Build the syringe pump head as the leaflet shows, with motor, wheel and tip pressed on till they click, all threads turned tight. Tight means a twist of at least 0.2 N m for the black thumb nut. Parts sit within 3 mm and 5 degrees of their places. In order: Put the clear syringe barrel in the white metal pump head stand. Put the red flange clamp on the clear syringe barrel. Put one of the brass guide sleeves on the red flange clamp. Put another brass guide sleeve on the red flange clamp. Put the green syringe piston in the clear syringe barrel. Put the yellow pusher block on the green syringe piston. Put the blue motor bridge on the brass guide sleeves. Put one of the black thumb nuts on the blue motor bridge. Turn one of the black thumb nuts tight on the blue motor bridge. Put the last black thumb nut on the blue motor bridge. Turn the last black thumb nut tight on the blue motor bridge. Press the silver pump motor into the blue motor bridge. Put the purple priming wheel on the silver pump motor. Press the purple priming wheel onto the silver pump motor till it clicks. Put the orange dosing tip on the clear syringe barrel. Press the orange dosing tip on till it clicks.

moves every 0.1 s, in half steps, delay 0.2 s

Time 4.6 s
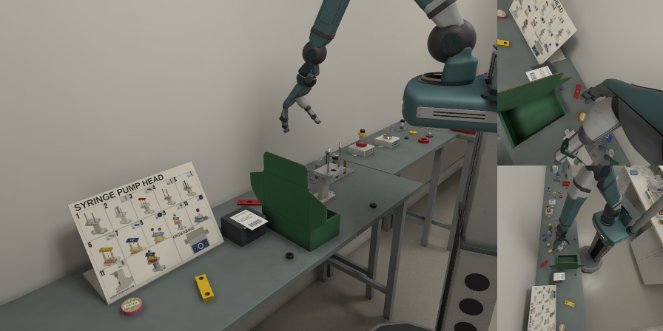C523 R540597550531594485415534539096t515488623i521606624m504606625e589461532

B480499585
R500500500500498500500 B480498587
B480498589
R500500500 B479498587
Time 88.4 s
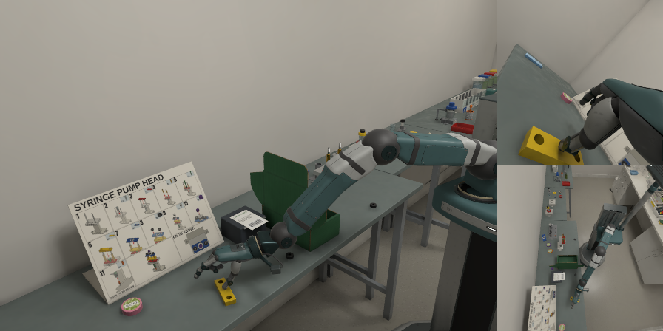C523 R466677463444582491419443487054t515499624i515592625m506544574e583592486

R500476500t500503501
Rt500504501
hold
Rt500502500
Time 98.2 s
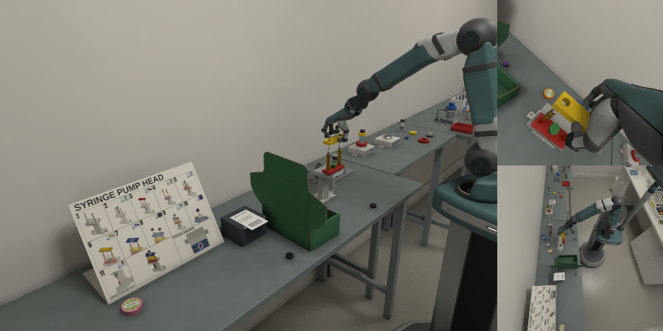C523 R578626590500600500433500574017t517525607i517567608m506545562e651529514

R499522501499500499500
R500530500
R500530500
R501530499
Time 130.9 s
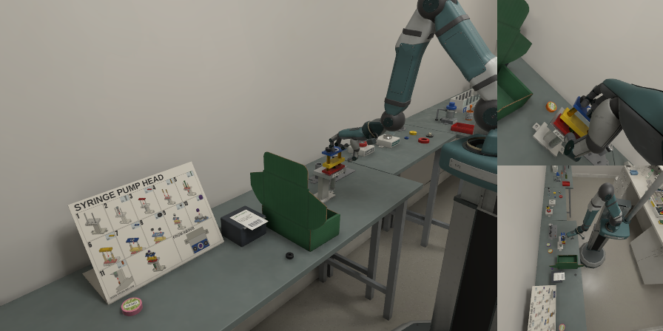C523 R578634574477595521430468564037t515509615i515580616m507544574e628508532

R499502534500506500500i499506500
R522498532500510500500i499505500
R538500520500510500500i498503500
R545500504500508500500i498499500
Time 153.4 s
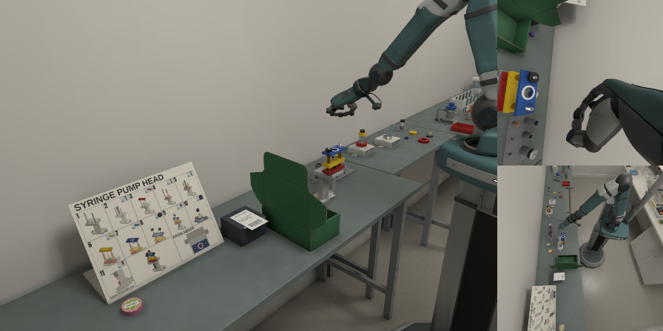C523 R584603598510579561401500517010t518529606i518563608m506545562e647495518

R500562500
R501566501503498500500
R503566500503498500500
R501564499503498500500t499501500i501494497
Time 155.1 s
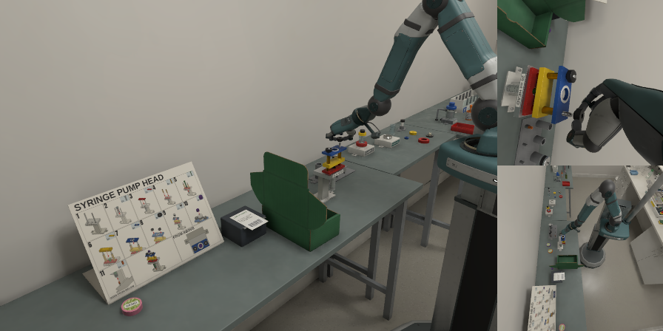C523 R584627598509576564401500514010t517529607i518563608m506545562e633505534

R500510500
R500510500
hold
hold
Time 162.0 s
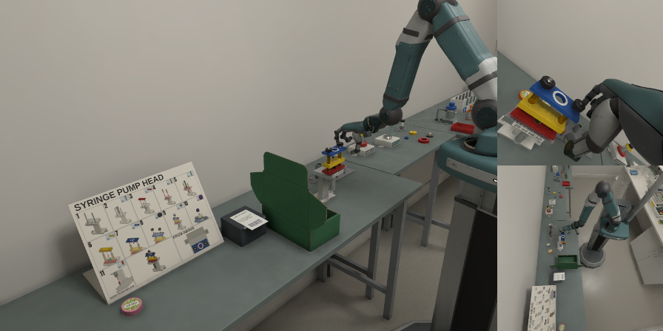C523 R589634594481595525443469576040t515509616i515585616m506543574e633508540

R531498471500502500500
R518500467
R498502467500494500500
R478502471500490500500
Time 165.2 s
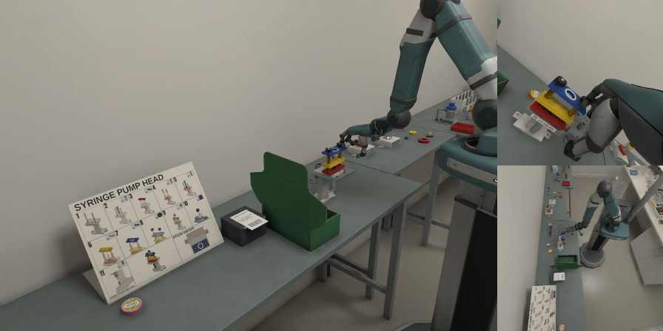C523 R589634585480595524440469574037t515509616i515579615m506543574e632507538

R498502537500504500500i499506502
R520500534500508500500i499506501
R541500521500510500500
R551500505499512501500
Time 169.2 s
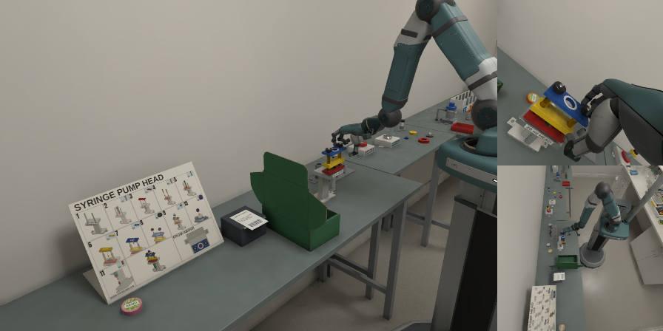C523 R587634591481595524441469575041t515509616i516587617m506543574e632509540

Ri499496499
Ri500496500
Ri500496500
R503500506500502500500i500495500
R504500513
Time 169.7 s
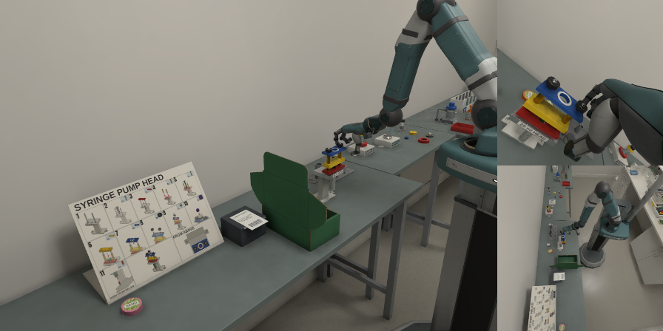C523 R588634592481595525442469575041t515509616i515587617m506543574e633509540

R504500510500502500500
Ri500499500
Ri500502500
R500498500
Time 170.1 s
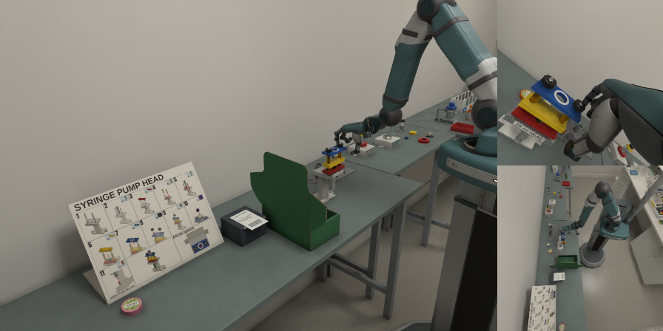C523 R589634594482595525443469576039t515509616i515582617m506543574e633509541

R503498500
R520500491500502500500
R537500483500506500500
R535500473
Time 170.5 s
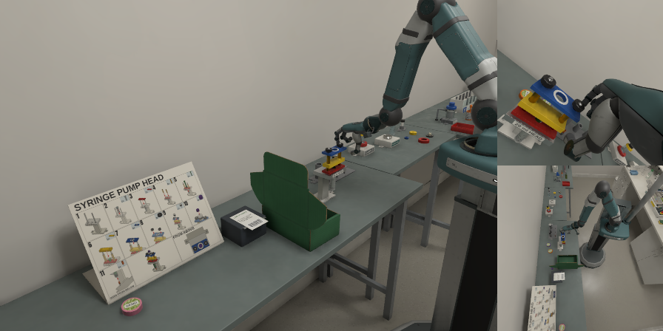C523 R590634593482595525443469576040t515509616i515584617m506543574e634509541

R521500467500500500500
R495500465500494500500
R474500469500490500500
R456500482500488500500
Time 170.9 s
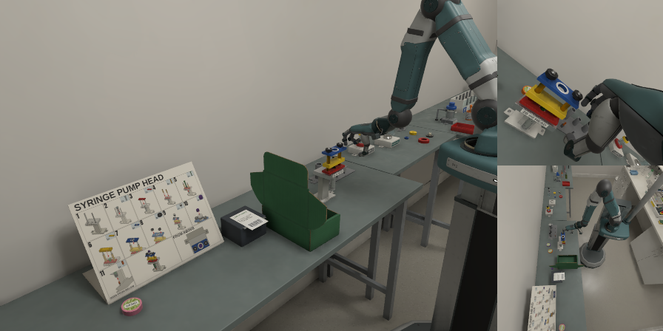C523 R594634587481595525444469576040t515509616i515584617m506543574e635507539

R449502498500490500500i501502500
R455502517i501505501
R472502531i500507501
R500500534499504499500i500502500
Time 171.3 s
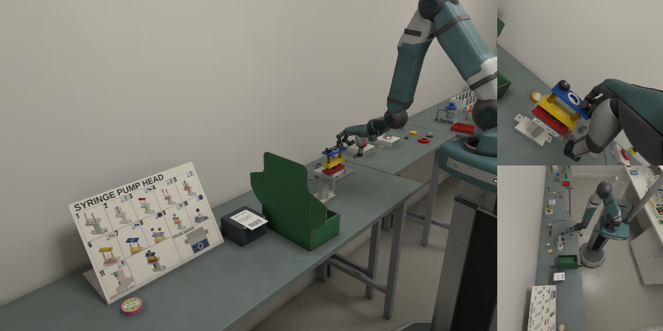C523 R586634586480595524439469573039t515509616i515583617m506543574e631508538

R523498531500508500500
R524498527500508500500i500499500
R514500522500506500500i499497500
R507500513
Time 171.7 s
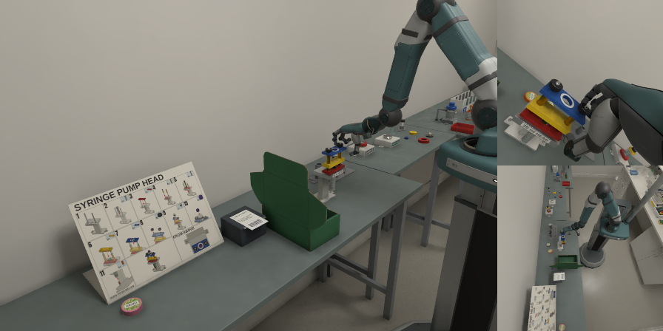C523 R588634592481595525442469575041t515509616i516587617m506543574e633509540

hold
hold
R490500499500498500500
R477500495500496500500
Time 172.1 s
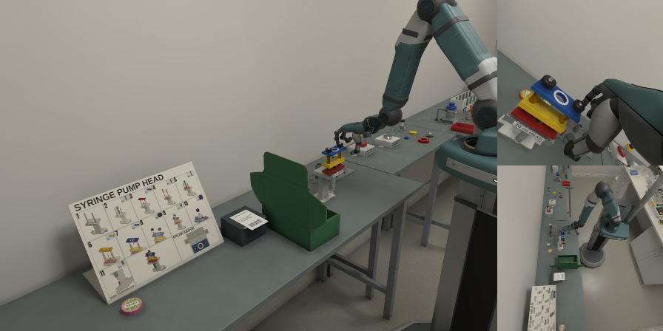C523 R588634594482595525443469576040t515509616i515584617m506543574e633509541

R472500483500492500500
R477500472500492500500
R490498468500494500500
R503500469500496500500
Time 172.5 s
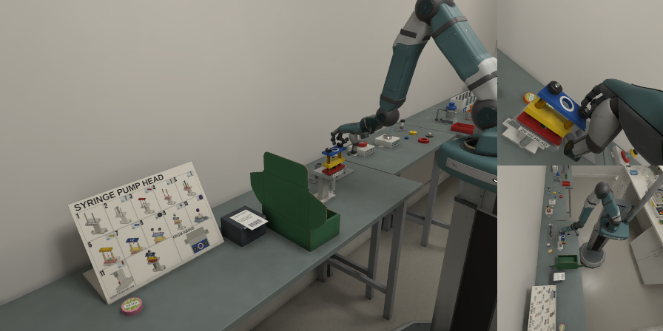C523 R584634591481595524439469573040t515509616i515584617m506543574e631509540

R513500484500500500500
R517500500500504500500
R516500510
R513500513500504500500
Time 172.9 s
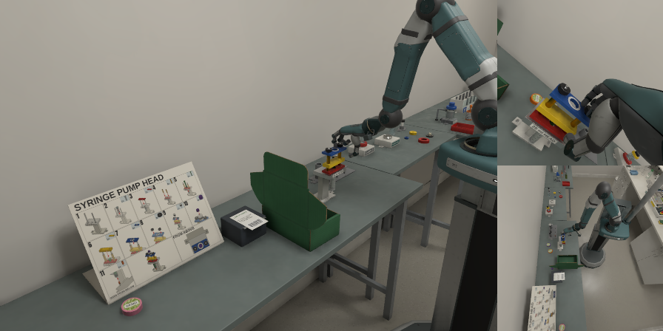C523 R586634587480595524439469573040t515509616i515584617m506543574e632508538

R511500514i499500500
R511500514499504501500i498500500
R513500515499506501500
R513500515i495500500
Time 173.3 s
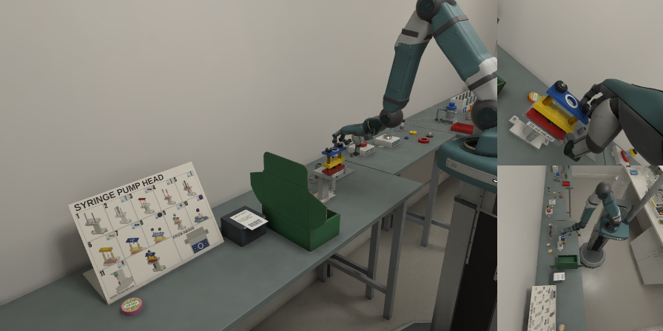C523 R586634589481595524440469573040t515509616i519584617m506543574e632508539

Ri494499499
hold
Ri494496499
R514498506i495495499
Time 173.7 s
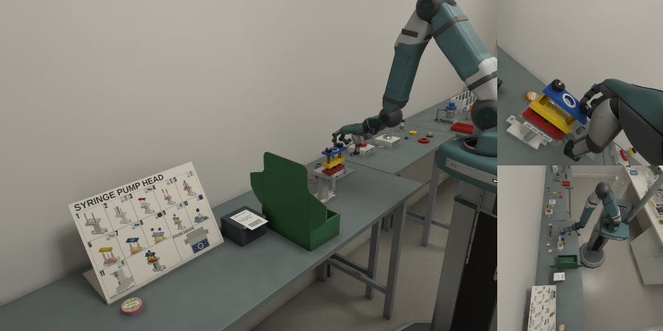C523 R587634590481595524440469574042t515509616i518588617m506543574e632508539

Ri495495499
R516498507i495494499
R518498507500506503500i494493499
Ri494492498
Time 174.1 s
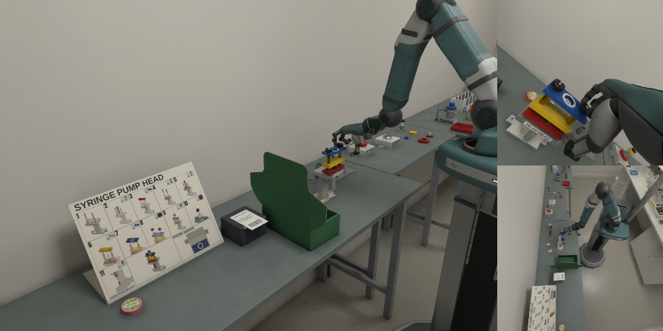C523 R587634590482595524440470574042t515509616i517588617m506543574e632508539

Ri494491498
R517498505i495490498
Ri495489498
R516498504i496488498
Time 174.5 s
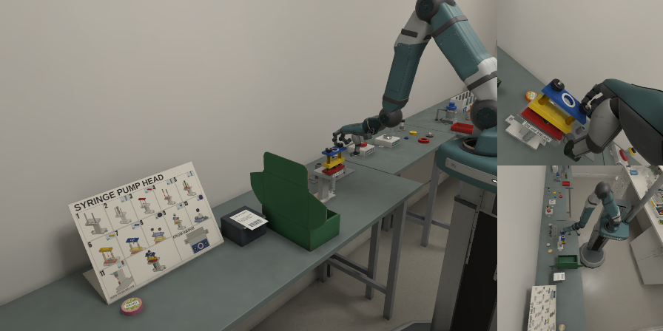C523 R587634591482595525440469574042t515509616i515589617m506543574e632508540

R503500503499502501500i498488498
R489500506499500501500i499487498
R485500507
R485498510
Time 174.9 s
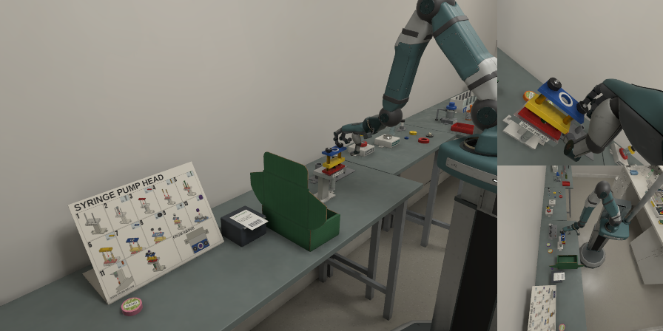C523 R587634592481595524441469575040t515509616i514584616m506543574e632509540

R489486509
R493476504i498498500
R500480503i499505501
Ri500507501
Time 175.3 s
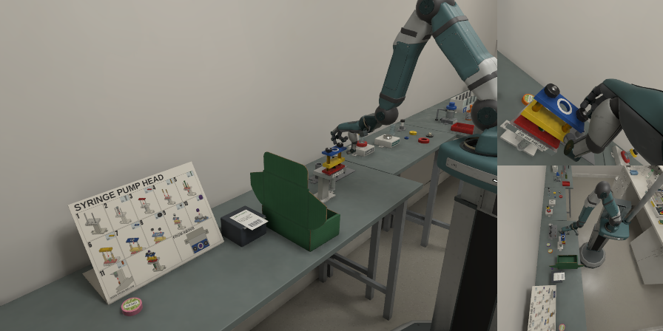C523 R584632594481595524441469575036t515509616i515576615m506543574e633508539

Ri500507501
hold
hold
Rt500498502i501504503m500500504
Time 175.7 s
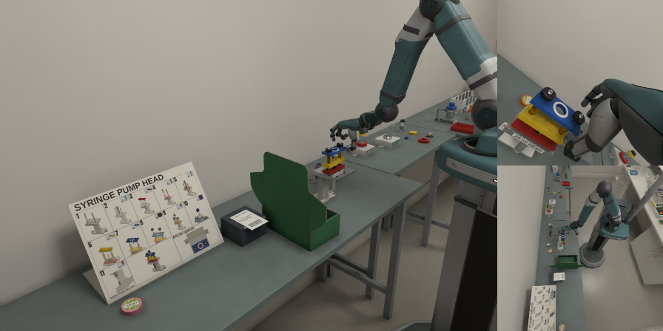C523 R584631594481595524441469575040t515509616i515584617m506543574e633507538

Rt501492506i502510507m499502521
Rt500485508i504513508m498523542
Rt500483505i505513505m498555544
Rt502488501m499553528
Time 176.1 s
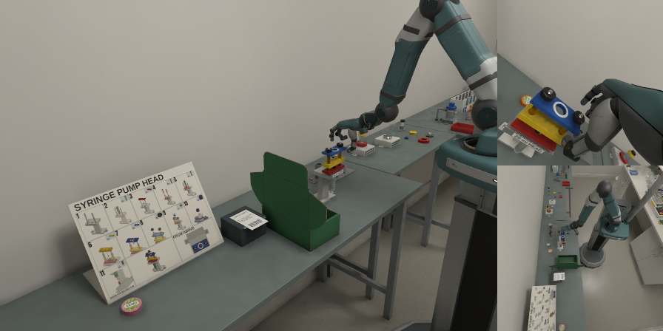C523 R584631594481595524441469575056t516500622i517595624m505546598e633507538

Rt500494499i503506499m500544512
Rm500521500
Rm500509499
hold
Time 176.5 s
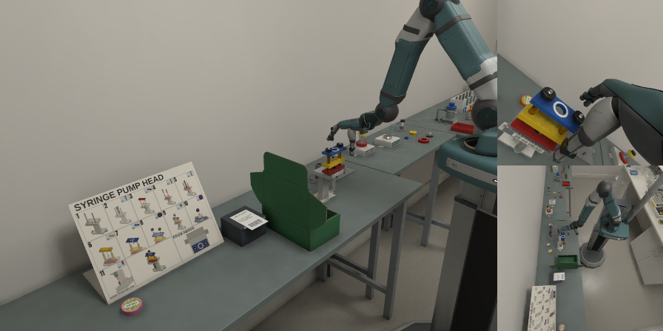C523 R584631594481595524441469575096t516488623i521605624m504603626e633507538

R501500501t499510501i500495501m500494500
R510508515503506506500t499516501i500488501m500488500
R524514529507512513500t500515501i500488501m500488500
R537522545512520520500t500512500i500491499m500488500
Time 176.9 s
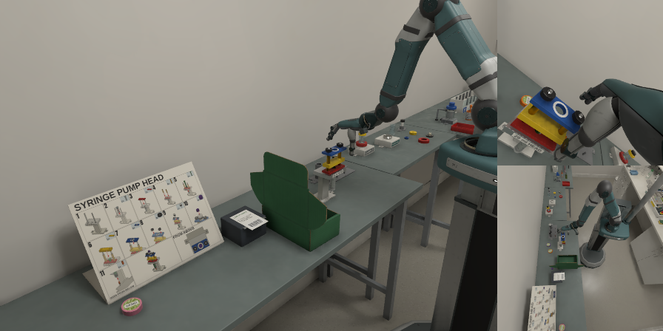C523 R585631595480595525443468575087t515497624i521599626m504600625e633508539

R542528558513522524500t500511500i500492499m500488500
R540532567513524527500t500506500i500490500m500488500
R542532575513524527500t500505500i500495500m500495500
R542532583512526528500i500495500m500496500
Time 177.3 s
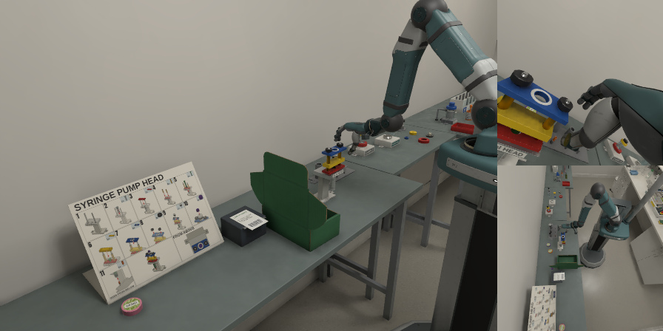C523 R592636607469588536461454580059t515511624i521586625m504585625e632517551

R539534592509524528500t500504500
R536536597505524527500t501517498i500489499m500493499
R535538601500522523500t500505500i500496500m500498500
R532538604492520520500t500496500i500501500m500501500
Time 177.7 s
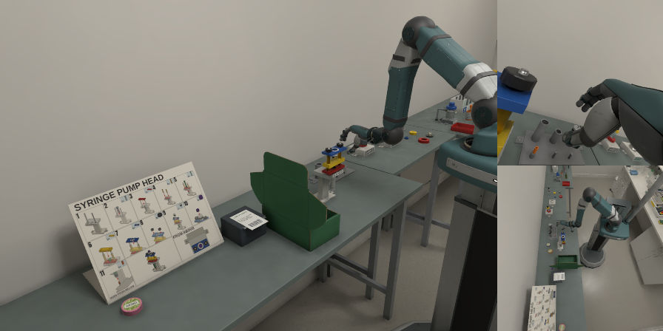C523 R599643626460579547486444582047t515517624i521579625m504580625e633532565

R527536604485520519500
R521536602478518517500i500503500
R518536596472518514500
R514534586468516510500
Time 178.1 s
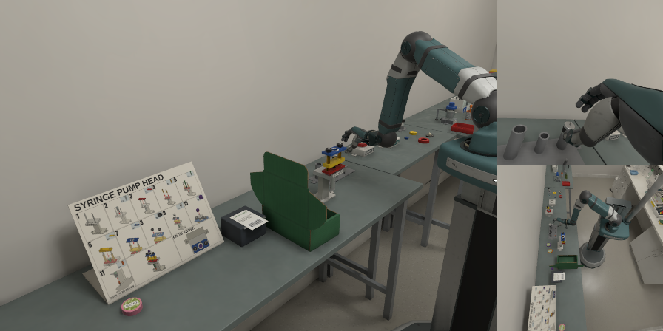C523 R603651647456577545505452588051t515514624i521580625m504580625e638542573

R509532573465514507500
R505532564463514506500
R502530555463512506500
R496534544463512503500
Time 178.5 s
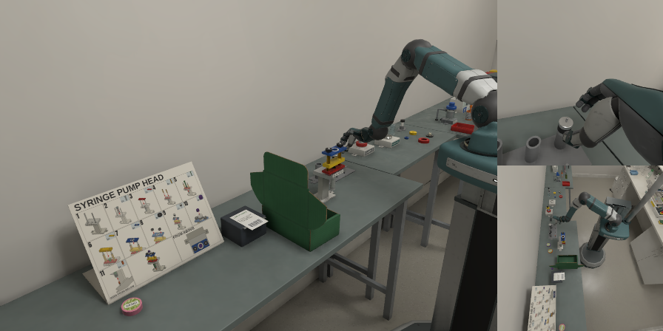C523 R604659662454584530518475595052t515514624i521580625m504581625e640548576

R492534534465510502500
R487536521476506502500
R485538510489502500500
R484534504
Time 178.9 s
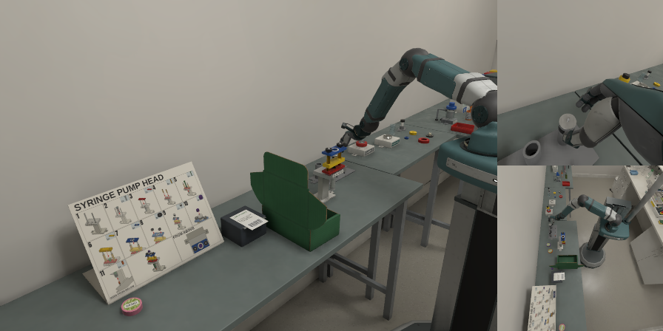C523 R602667669454588513525499597052t515514624i521580625m504581625e639556578

R489524503500498500500
R494512503
hold
R500500500
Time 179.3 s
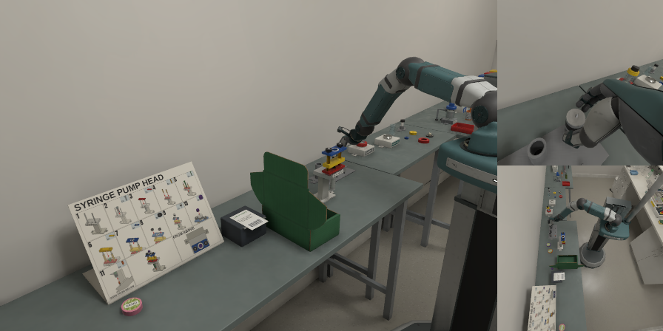C523 R600672670454588511524500597052t515514624i521580625m504581625e638562579

hold
Rt500506500i500495500m500495500
hold
R500496500i500495500m500495500
R500480500t500504500i500495500m500495500
R500462500t500504500i500495500m500495500
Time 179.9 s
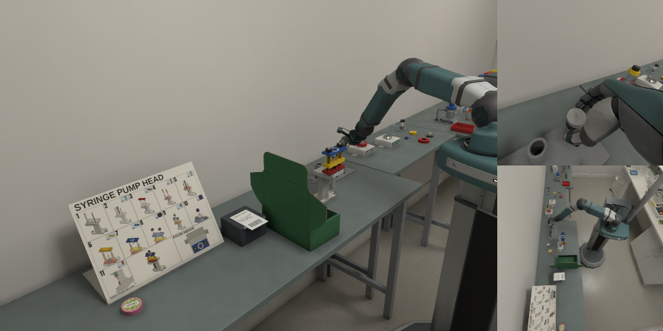C523 R600672670454588511524500597043t515518624i521576625m504576625e638562579

R501444499i500495500m500495500
R500432497t500504500i500495500m500495500
R497424489500498500500t500504500i500495500m500495500
R491420475t500504500i500495500m500495500
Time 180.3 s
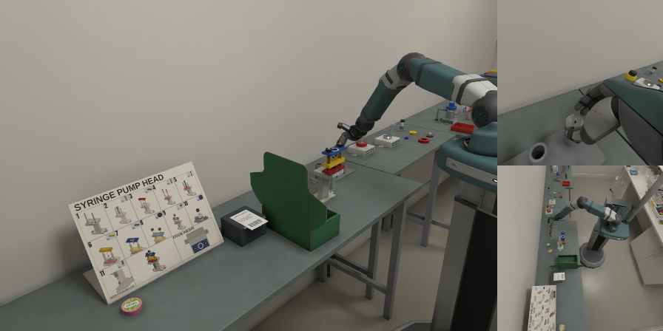C523 R600663670454588511524500597033t515522624i521570625m504570625e639553577

R484420453500496500500t500504500i500495500m500495500
R478422437500494500500t500504500i500495500m500495500
R474426424500492500500t500505500i500495500m500495500
R472430420500490500500t500505500i500495500m500495500
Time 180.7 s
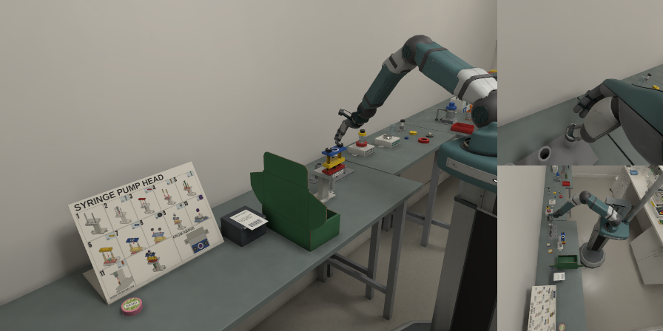C523 R598647663454588511522499598022t516527624i521564625m504564625e639536570

R472436417500490500500t499505500i500495500m500495500
R469436414500490500500t499505500i500495500m500495500
R471440413499490499500t500505500i500494500m500495500
R469442411499488499500t500505500i500494500m500495500
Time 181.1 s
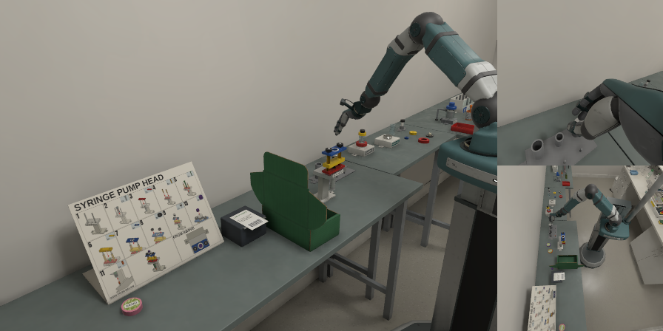C523 R593633646453588509516499599010t515533625i521558626m504558625e639520558

R468444410500488500500t500505500i500495500m500495500
R467446408499488501500t500505500
R467448408497486500500t500505500
R468450407499486499500t501506498i499495498m500497499
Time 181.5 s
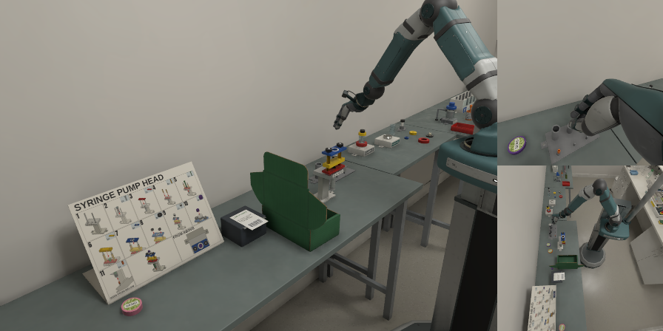C523 R588620628452588505508498600000t515538625i521552626m504552626e640508544

R468456404500484500500t502517493i499488495m500494497
R466462400500484500500t502521491i498486493m500493496
R468474401499484499500t502517493i499488495m500495498
R471486407497484500500t502508497i500494498m500499500
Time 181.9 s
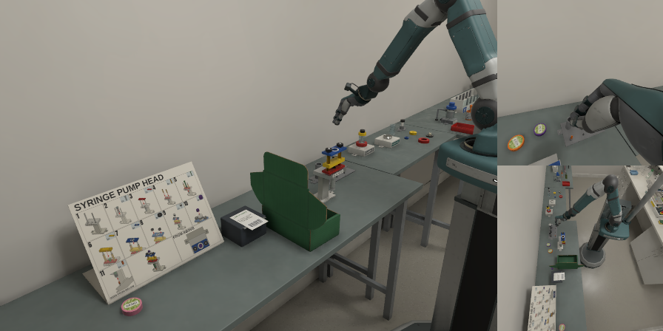C523 R583611608452588500498498600000t515543624i521550625m504548624e644499529

R478506428499486499500t502501499i503498499m500501500
R485522452499490499500t501500499m500501500
R490528476
R493524490
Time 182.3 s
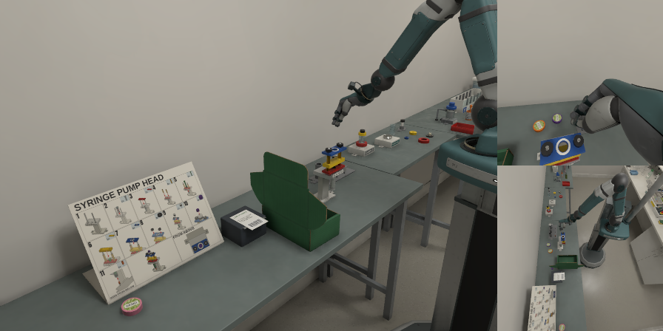C523 R579609592453588495487499599000t515542624i522551625m504549625e645497523

R497514497m501500500
hold
hold
hold
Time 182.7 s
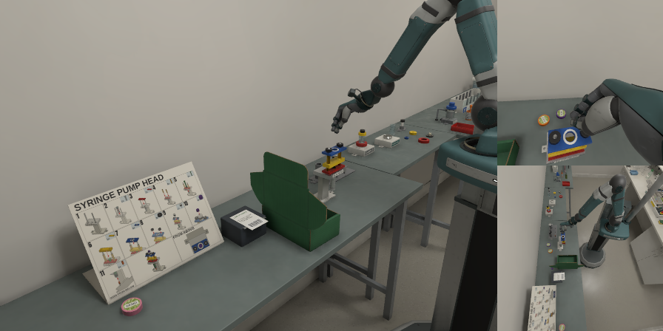C523 R578613589453588494486500599000t515541623i522551625m504549625e643498525

R503502500490502496500
R506502500484506493500
R507502501483506492500i499498500
R507502501486506492500
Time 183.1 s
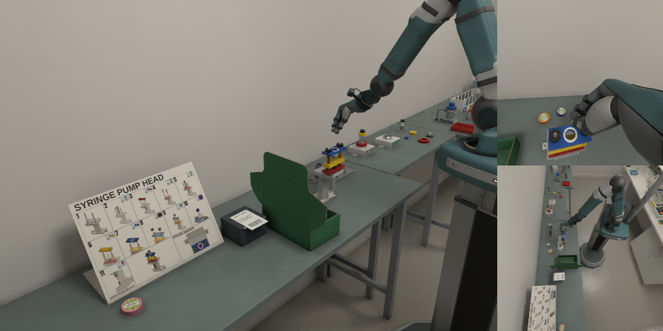C523 R579614589456589490488506599000t515541623i522551625m505549625e643498524

hold
hold
R501500499500500500500
Ri500498499
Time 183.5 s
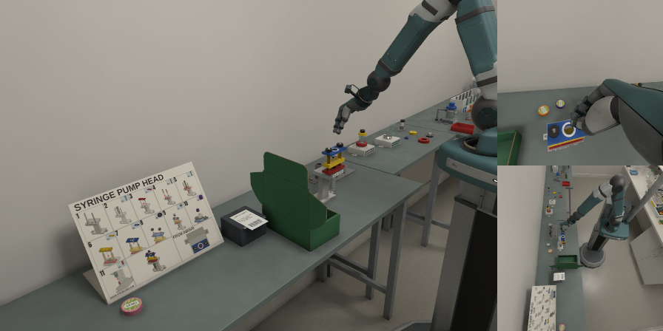C523 R580614589458590485491512599000t515541623i521551626m505549625e643498525

R501502504t500502500
R510508524507506504500t500495501i500506501m499508501
R520518548514510511500t500482502i502521502m499520502
R530530572521514515500t500473501i500526501m500528501
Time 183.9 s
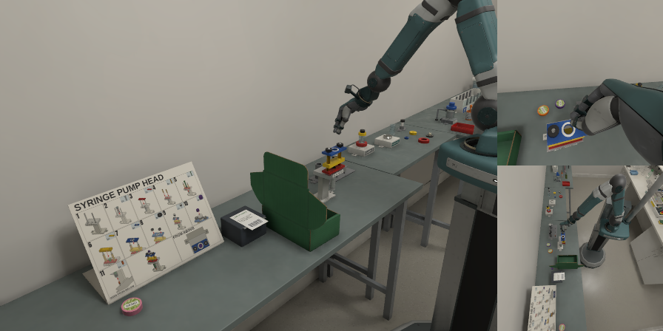C523 R580615591457589487492511599000t515540624i522552626m504551625e643498526

R538538587526516517500t500477500i500523499
R541542593527518515500t500487499i499513498m500513499
R542544594526518514500
R541546596523516511500
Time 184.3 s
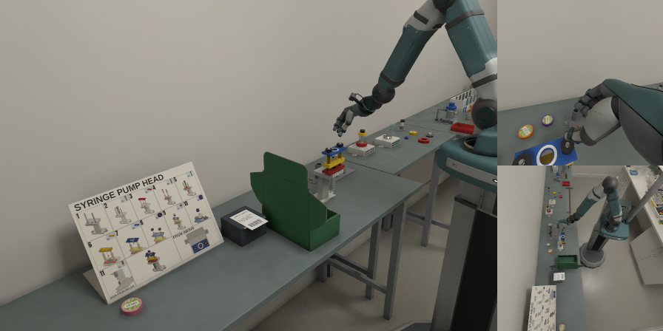C523 R586622608447585506503494600049t515514625i522579626m504578626e640505538

R541550596520516508500i499500500
R539554594516514507500
R539556592513514504500
R538558593509512503500
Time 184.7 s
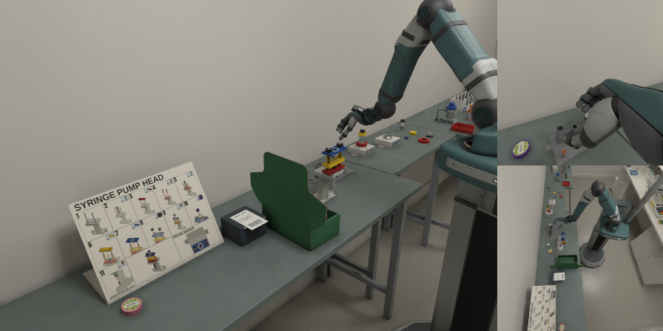C523 R593632628443579523514481597053t515513624i521581625m504580625e638517555

R536558592503512500500
R533562592497510497500
R531564589491510494500
R526568587486508492500
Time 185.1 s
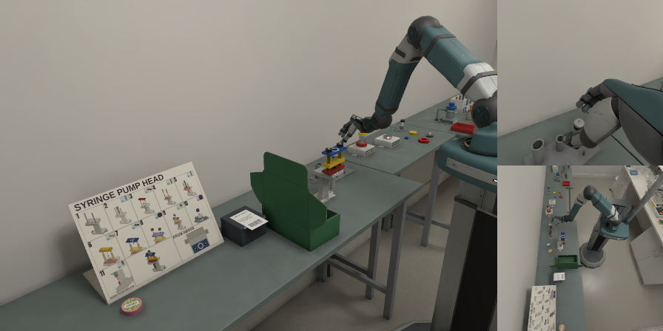C523 R599644647445578530522479595053t515513624i521580625m504580625e639532567

R523570585480506492500
R514574578474504489500
R505572566472502489500
R493564541479500493500
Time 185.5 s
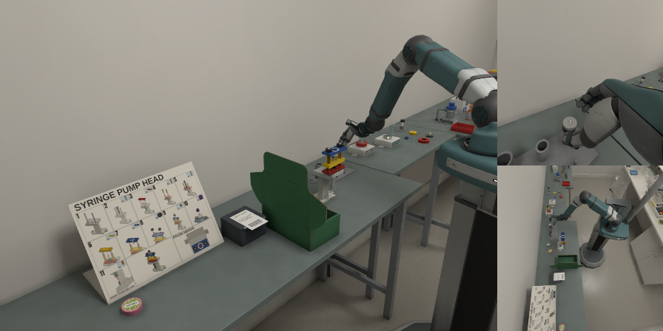C523 R603659664451585521525491596053t515513624i521580625m504580625e640547576

R486552520490498496500
R485536507
R487524504500498500500
R494512503
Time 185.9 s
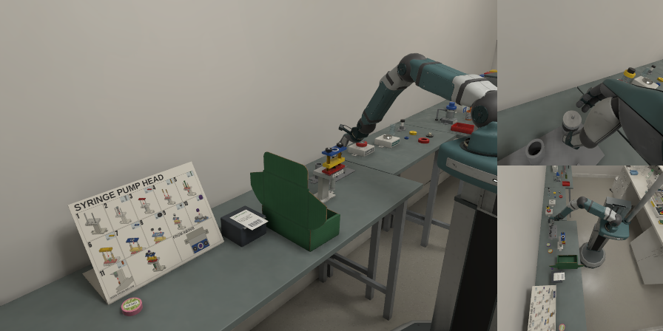C523 R600670669455588512524500597053t515513624i521580625m504580625e639560579

hold
hold
hold
R500500500t500506500i500495500m500495500
hold
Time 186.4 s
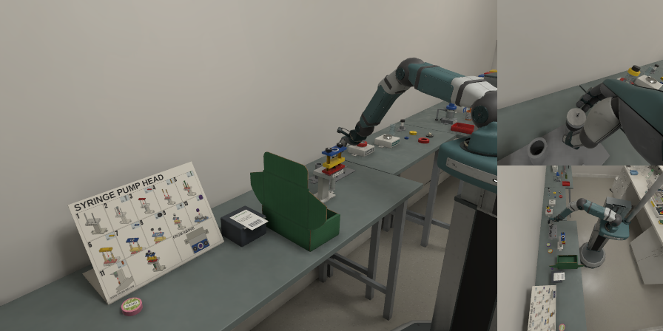C523 R600672670454588511524500597053t515513624i521580625m504580625e638562579

Ri500495500m500495500
Rt500504500i500495500m500495500
Rt500504500i500495500m500495500
Ri500495500m500495500
